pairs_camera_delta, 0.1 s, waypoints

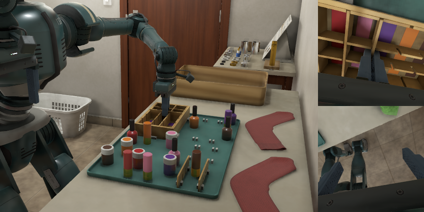R -293 -1 737, -2 94 33, -46 29 -84, 110. L 24 23 1349, -1 94 33, -31 31 -90, 3. Base. Camera 520, 2 -94 -33

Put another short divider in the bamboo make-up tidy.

R: position x=+0 y=+0 z=+0 | L: position x=+0 y=+5 z=+2 rotation rx=+0.5 ry=+0.0 rz=+0.0 grip=-3 | base forward=+0 left=+0 turn_left=+0.0
